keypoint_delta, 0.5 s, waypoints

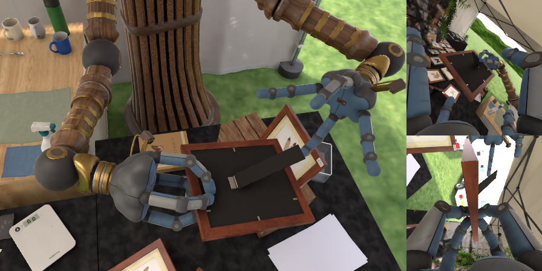R 51 550 231, 99 7 -14, -4 -73 -68, 16, tips 0 -21 174, 16 0 171, 4 15 170, -17 -3 172. L 255 512 367, -73 13 -67, -17 -99 0, 163, tips 0 91 178, 139 0 164, 0 -92 179, -139 0 164. Camera 1154, 6 83 56, 100 -7 0

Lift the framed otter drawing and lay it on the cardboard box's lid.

R495520523502446493498468513t502510494i478486482m488481485r506516497 L500500500500496500501505500t500500500i504500496m500500500r496500496
